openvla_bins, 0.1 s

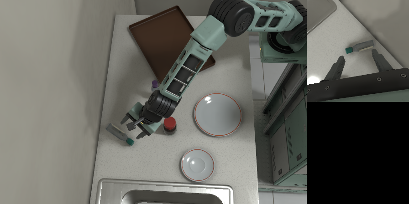R -80 99 1244, -48 41 78, -72 -69 -7, 69. Camera 1285, -6 -41 -91

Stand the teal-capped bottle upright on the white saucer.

126 127 128 137 124 118 161
